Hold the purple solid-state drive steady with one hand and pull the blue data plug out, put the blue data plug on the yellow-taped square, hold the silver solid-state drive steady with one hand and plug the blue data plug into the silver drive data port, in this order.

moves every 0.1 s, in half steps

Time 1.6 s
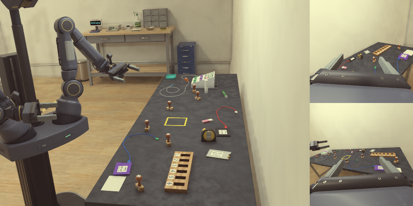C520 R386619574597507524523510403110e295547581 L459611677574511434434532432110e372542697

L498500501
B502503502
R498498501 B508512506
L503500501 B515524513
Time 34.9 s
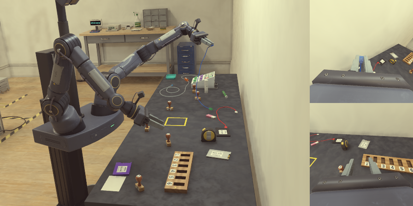C520 R498646582585553504505499400044e401554594 L577586738563537432427500432013e471600773

hold
L491518499503506501500
L486542497503512501500
L480564493503520503500
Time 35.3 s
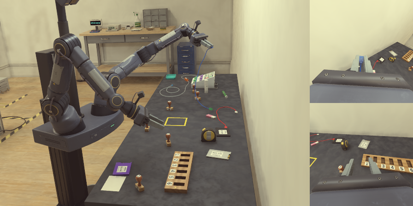C520 R498646582585553504505500400044e401554594 L576591738560539430424501435013e471603774

L475578486504526505500
L474586472506530504500
L470590458506536504500
L470584447506538504500
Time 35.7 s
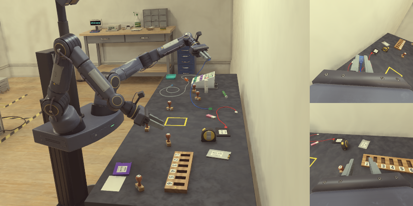C520 R498646582585553504505499400044e401554594 L571609733542543420412500453013e473613775

L469578439505538502500
L471570432505536502500
L472564429505536502500
L471558423504538500500
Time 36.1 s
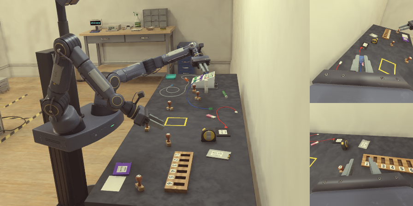C520 R498646582585553504505499400044e401554594 L566624721521546414403500476013e480621771

L473554422504538500500
L473554422504536500500
L473554422504536500500
L472554425504536499500
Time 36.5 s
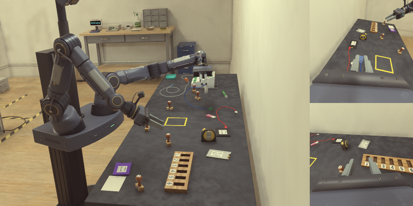C520 R498646582585553504505499400044e401554594 L560638702493549413400500508013e488627762

L470556426506536498500
L464556431506536500500
L459556435506536500500
L453560443507536497500
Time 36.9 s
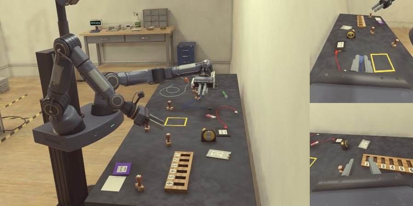C520 R498646582585553504505499400044e401554594 L553651687471553420406500534013e494632752

L445562449509538494500
L436564459509536494500
L429564468510534494500e500520496
L423564479510534494500
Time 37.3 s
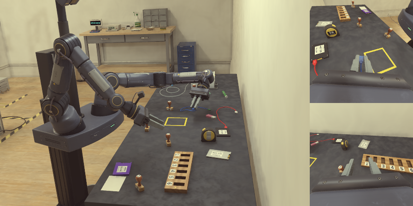C520 R498646582585553504505499400044e400554594 L539665678453559434419500558013e495637748

L422560488510530492500
L426552498510526492500
L432544503508522493500
L447534506506516493500
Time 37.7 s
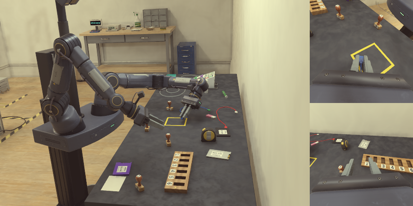C520 R498646582585553504505500400044e401554594 L524677677445566449432500574013e492642752

L455526507505512496500
L466518507505508496500
L477510503503506497500
L488504503
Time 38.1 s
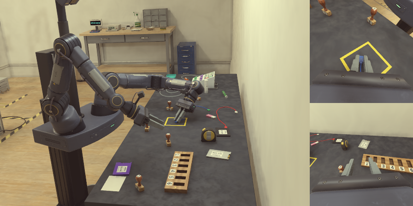C520 R498646582585553504505500400044e401554594 L517682678444569455437500578013e490643756

hold
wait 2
L497500499500500500531
hold
hold
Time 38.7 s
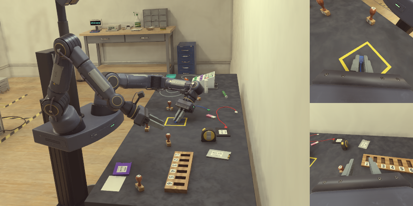C520 R498646582585553504505500400044e401554594 L516682678444569455438500578013e490643756

hold
hold
hold
hold
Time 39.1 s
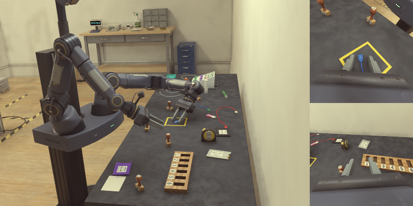C520 R498646582585553504505500400044e401554594 L516682678444569455438500578043e490643756

hold
L496488501
L499470503
L509454505500494500500
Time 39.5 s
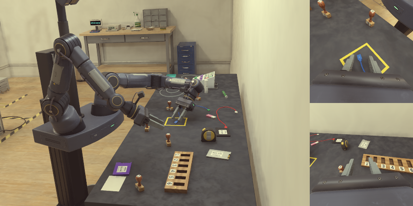C520 R498646582585553504505500400044e401554594 L517678679444569455437500578044e490642756

L523450508500482500500
L534458514499472498500
L541472516499468498500
L543486515500466500500
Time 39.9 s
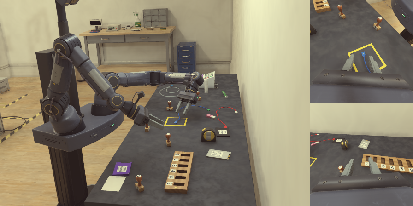C520 R498646582585553504505499400044e401554594 L525671681455569444423500563044e488637760

L543490515500462500500
L543490517500462500500
L543490517500464500500
L543490517500464500500
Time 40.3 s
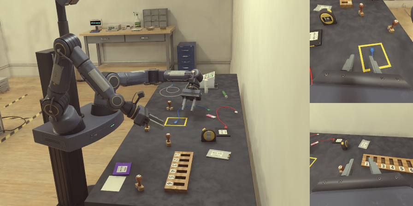C520 R498646582585553504505500400044e401554594 L535669685471569434408500540044e485636764

L543490515500464500500
L543490517500462500500
L543490517499462498500
L541490516501464497500
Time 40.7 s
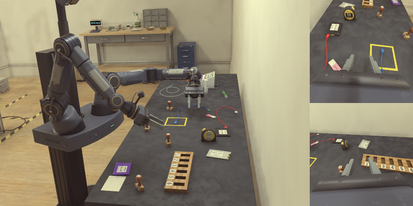C520 R498646582585553504505500400044e401554594 L545668689491569428401500512044e482634768

L543490517502464499500
L543492515500464500500
L541494516500462500500e487500512
L536496514499464498500
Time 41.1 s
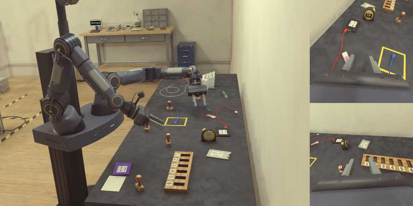C520 R498646582585553504505499400044e401554594 L553667692508570429401500489044e480633771

L533496513499464498500
L531500513500462500500
L527502509500462500500
L522506506499466498500
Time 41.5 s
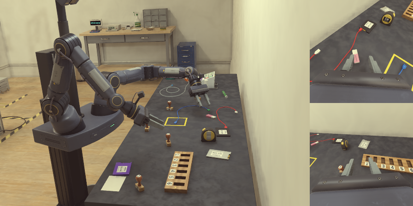C520 R498646582585553504505499400044e401554594 L561667694530569434409500459044e477630773

L517508504499468498500
L512510502500472500500
L506508500502476499500
L504508499502480499500
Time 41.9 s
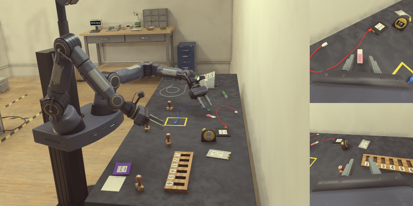C520 R498646582585553504505499400044e401554594 L564670695542569442419500441044e476626775

L500506500500486500500
L497504499500490500500
hold
L497498499
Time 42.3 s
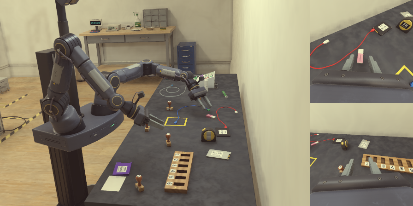C520 R498646582585553504505499400044e401554594 L564671695546570445423500437044e475623775

hold
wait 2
L506510493500500500492
L511522485
L513530480
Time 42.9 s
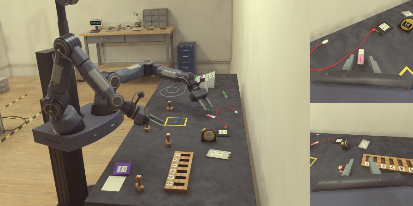C520 R498646582585553504505499400044e401554594 L566673693546570444423500437043e477625773

L514532481
L511528485
L506524489
L504518494
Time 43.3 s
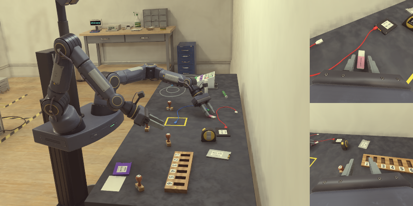C520 R498646582585553504505499400044e401554594 L568679690546570444423500437036e480629770

L500512496
L499506498
hold
hold
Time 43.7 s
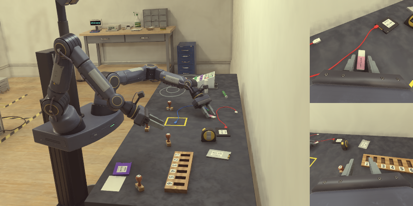C520 R498646582585553504505499400044e401554594 L569682689546570444423500437036e481630770

L497498499500500500481
hold
hold
L498496501
hold
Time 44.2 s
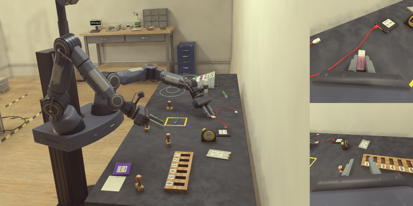C520 R498646582585553504505499400044e401554594 L569682689545570444423500437021e481630770

hold
hold
L497498499500500500494
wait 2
L496488495499492498500
L494480490499486498500
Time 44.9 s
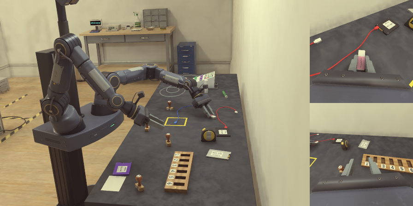C520 R498646582585553504505499400044e401554594 L569681689547569445424500435021e481629770

L492480486502480499500
L492482486503474501500
L492486486500470500500e510442483
L490490487500466500500e513462480
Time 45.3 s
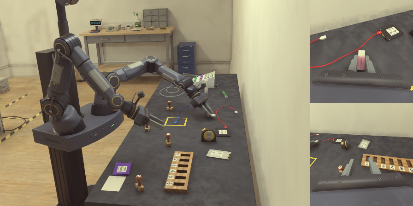C520 R498646582585553504505500400044e401554594 L567678686557570457440500420021e482617767

L490492487500466500500e514482481
L493492488500464500500
L493494488500464500500
L493496488500464500500
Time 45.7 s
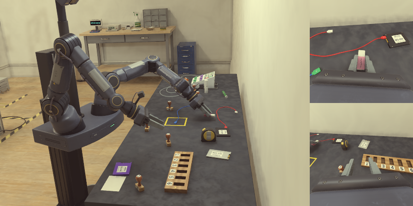C520 R498646582585553504505499400044e401554594 L566677683566570473462501407021e486615763

L494496490499464498500
L494498490499464498500
L494498490500464500500
L491500489500464500500
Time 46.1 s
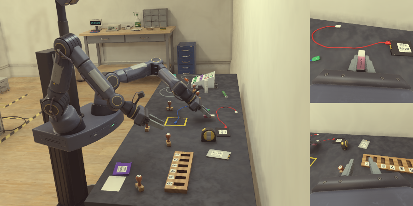C520 R498646582585553504505499400044e401554594 L565677681572569492489500401021e491618757

L491498489500464500500
L491500489500466500500
L491502489500468500500e526520453
L491504489500468500500
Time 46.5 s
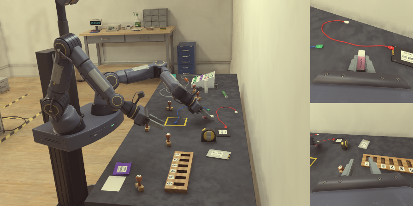C520 R498646582585553504505499400044e401554594 L564678679571570510514500401021e497621747

L493506488502470499500
L493508488502474499500
L492510490500480500500
L493512492500484500500
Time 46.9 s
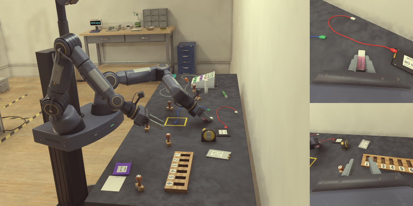C520 R498646581585553504505500400044e401554594 L562680676568569523531500405021e501624738

L495512493500488500500
L494510491500492500521
hold
hold
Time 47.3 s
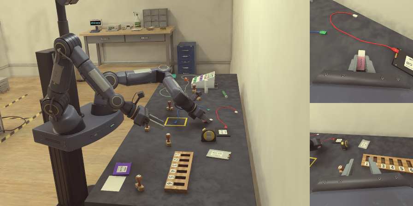C520 R498646581585553504505500400044e401554594 L562682675567569526536500407021e502626734

hold
hold
hold
L497494499
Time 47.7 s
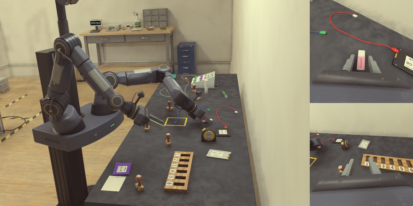C520 R498646581585553504505500400044e401554594 L562682675567569526536500407042e502626734

L495478498
L492458497
L491438499500508500500
R499500503 L490424502500518500500
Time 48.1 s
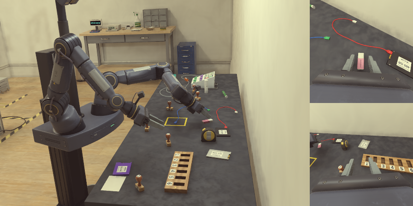C520 R498646581585553504505500400044e401554594 L561672675568569523532500405042e501621735

R504502520501498502500 L494428507499528498500e479460545
R510506541500494506500 L499436509501534497518e474468554
R517508564499492509500 L502446510500536500500
R524512581497490510500 L504452509499536498500
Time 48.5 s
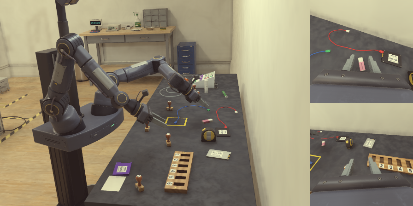C520 R501648592582557508509500400044e403554597 L561659676572569505507500400042e496612746

R527516595498486512500 L503458512499536498500
R528520601499484513500 L502460510499536498500
R528526603499486513500 L501458508499538498500
R527532599496486512500 L502460510499536498500
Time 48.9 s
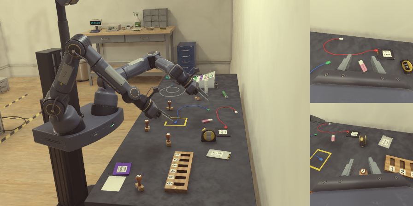C520 R508653613574565515520500402044e410556602 L562650679572568485480500402060e488607758

R522538588496488512500 L502462510499532498500e471496535
R520540576497490510500 L501464508499530498500
R516540562499490507500 L500468506499526498500
R512536551500492506500 L498472505499522498500
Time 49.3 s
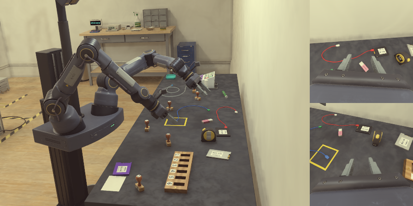C520 R513662629568571520528500404044e420562607 L562644681568567470460500408060e482606765

R509530537500494504500 L499480503500518500500
R505520528499496503500 L499484503500512500500
R502510516 L498490501499506498500
hold
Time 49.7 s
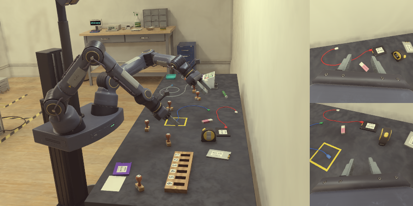C520 R515666634566572521530500405044e425565609 L562641681566567465453500412060e480606767

L497498499
hold
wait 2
B501498503
B502494512
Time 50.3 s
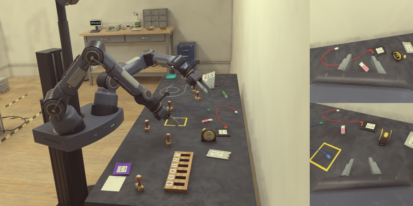C520 R515666635566572521530500405044e425565609 L562641682566566465453500412060e480606767

B504487525
R496500500 B506479538
B508473550
B510469559
